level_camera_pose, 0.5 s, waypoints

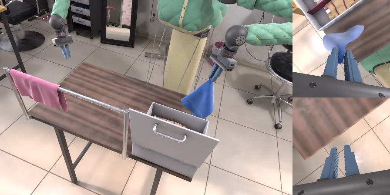R -431 802 1166, 24 90 -35, -71 -8 -70, 13. L 367 584 771, -18 98 -10, -38 2 92, 13. Camera 1653, 7 69 72, 100 -10 0
R392701541524590465429492430013 L592646443482598490462502592013

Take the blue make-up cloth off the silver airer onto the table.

R392701540528591468428498431013 L600645438482598492460501592013
